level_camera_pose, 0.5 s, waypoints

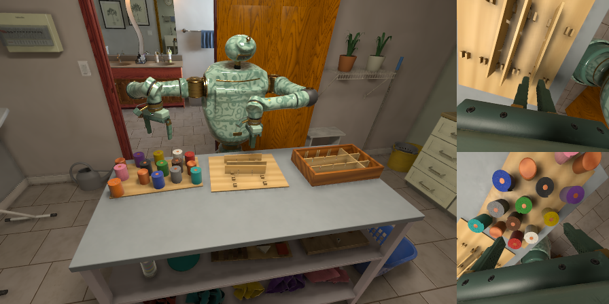R -309 460 880, -1 100 1, -90 -1 43, 110. L 135 551 955, 1 100 0, -24 0 97, 16. Base. Camera 1492, 1 53 85, 100 -2 0
R423615470499600501410499543110 L534638489501600500476500597016 B500500500

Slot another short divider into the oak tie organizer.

L524648489500600500487500599016
